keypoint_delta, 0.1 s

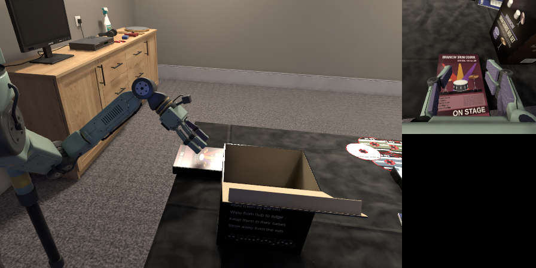R 15 429 706, 75 62 -25, -21 -14 -97, 70. Camera 531, 2 49 87, 100 -3 0

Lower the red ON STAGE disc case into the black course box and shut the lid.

R502501500499501499499501499
